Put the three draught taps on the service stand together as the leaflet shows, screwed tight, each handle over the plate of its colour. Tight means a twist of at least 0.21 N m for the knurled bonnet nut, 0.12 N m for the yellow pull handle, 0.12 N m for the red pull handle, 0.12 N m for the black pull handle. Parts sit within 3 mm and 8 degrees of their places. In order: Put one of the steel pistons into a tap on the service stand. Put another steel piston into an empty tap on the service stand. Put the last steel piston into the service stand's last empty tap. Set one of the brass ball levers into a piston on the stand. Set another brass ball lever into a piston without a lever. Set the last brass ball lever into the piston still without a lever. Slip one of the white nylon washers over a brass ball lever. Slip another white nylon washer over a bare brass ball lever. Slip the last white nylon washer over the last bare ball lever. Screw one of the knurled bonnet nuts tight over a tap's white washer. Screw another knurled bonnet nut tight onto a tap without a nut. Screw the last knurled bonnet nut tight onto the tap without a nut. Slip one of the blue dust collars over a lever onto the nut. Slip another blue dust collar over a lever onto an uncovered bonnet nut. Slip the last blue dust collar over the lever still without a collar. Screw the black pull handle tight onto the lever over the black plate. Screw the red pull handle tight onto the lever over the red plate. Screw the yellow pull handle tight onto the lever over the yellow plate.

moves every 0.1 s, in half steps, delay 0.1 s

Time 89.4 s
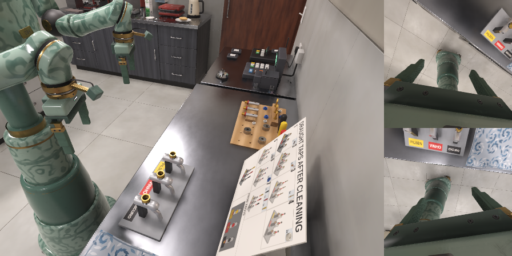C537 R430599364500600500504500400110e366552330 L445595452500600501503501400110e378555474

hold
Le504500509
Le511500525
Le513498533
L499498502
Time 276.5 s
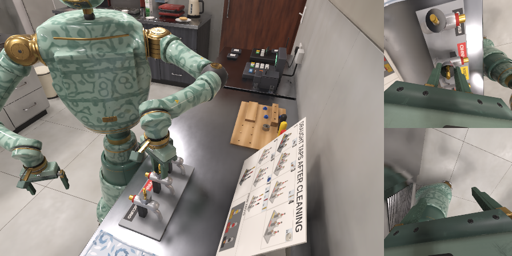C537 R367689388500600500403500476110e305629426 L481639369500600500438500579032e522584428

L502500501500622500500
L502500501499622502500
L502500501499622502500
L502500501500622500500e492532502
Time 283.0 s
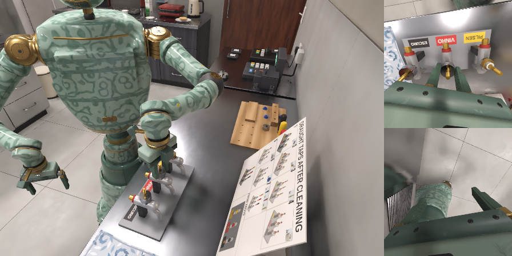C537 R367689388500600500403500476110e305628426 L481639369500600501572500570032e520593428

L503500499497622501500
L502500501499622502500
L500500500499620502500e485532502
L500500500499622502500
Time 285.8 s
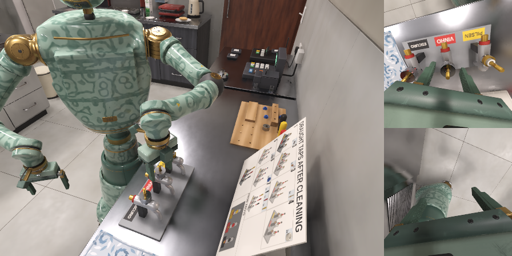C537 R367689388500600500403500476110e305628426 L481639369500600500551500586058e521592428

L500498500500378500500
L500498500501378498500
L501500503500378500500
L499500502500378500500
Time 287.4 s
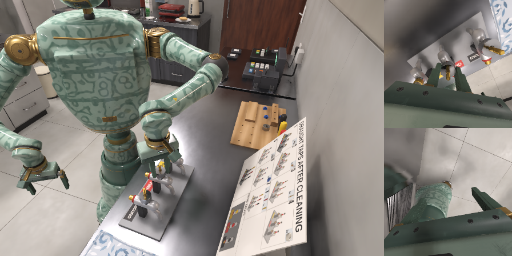C537 R367689388500600500403500476110e305628426 L481639369500600500408500461033e522576427

L502498501500618500500
L502498501500622500500
L502498501500622500500e497534501
L502498501499622502500
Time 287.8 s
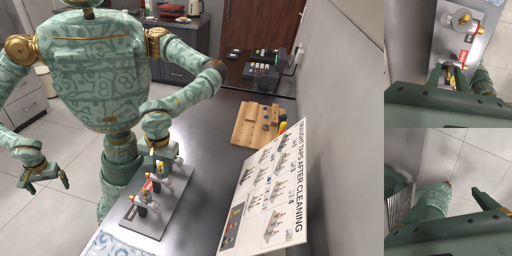C537 R367689388500600500403500476110e305628426 L481639369500600500416500554032e522582428

L502498501499622502500
L502498501500622500500
L502498501500622500500
L502498501500620500500
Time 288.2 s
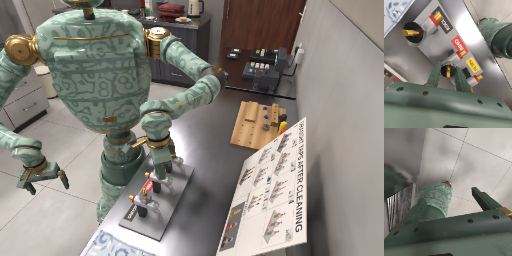C537 R367689388500600500403500476110e305629426 L481639369500600500490500599032e522588428

L502498501500622500500
L502498501500622500500
L502498501499622502500
L502498501499622502500
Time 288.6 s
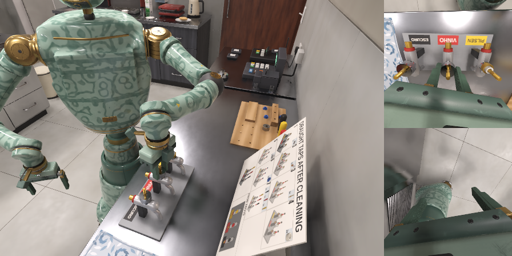C537 R367689388500600500403500476110e305629426 L481639369500600501571499570032e520593428

L502498501497622501500
L502498501497622501500e489532503
L502498501499622502500
L502498501499622502500
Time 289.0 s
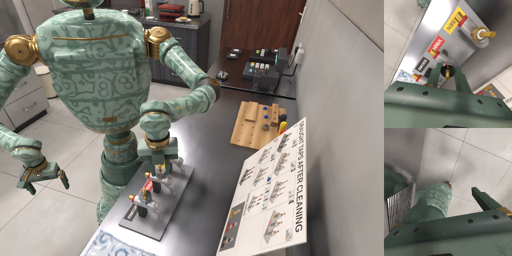C537 R367689388500600500403500476110e305629426 L481639369500600501599500488032e518599429

L502498501499622502500
L502498501499622502500
L502498501499622502500e480532502
L502498501499614502500
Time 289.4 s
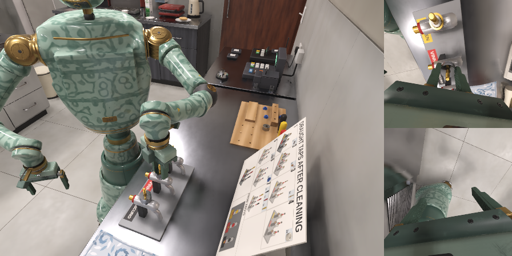C537 R367689388500600500403500476110e305628426 L481639369500600500552500415032e515605429

L502498501499572502500
L502498501500528500500
hold
hold
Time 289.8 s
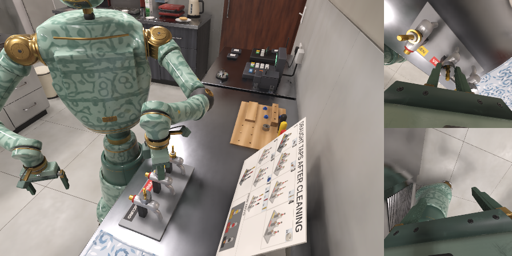C537 R367689388500600500403500476110e305628426 L481639369500600500522500402032e513607429

L502498501500498500515
L502498501500498500512
hold
hold
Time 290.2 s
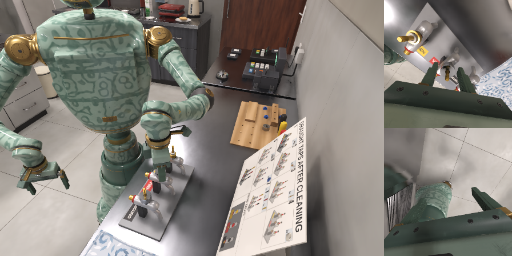C537 R367689388500600500403500476110e305628426 L481639369500600500523500403044e513607429

L497500501500492500514
L499500502500450500500
L500500500501404498500
L500498500501382498500
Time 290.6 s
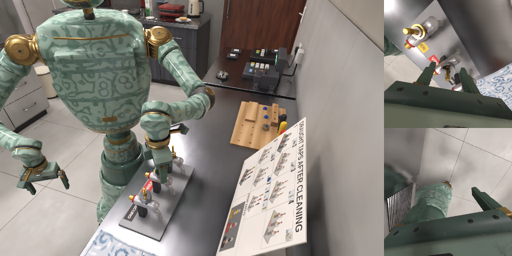C537 R367689388500600500403500476110e305628426 L481639369500600500555500417058e515605429

L499498502500380500500e514476499
L501498503500378500500
L499498502500378500500
L500498500500378500500
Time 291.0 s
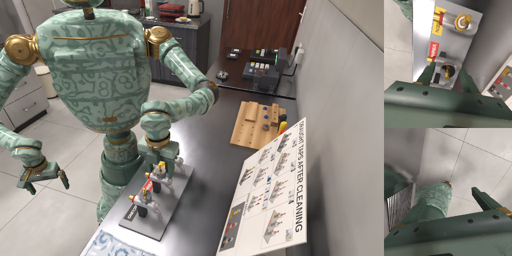C537 R367689388500600500403500476110e305628426 L481639369500600500598500480058e517600429

L500500500500378500500
L500500500502378501500
L500498500502378501500
L502498501501380498500e507480500
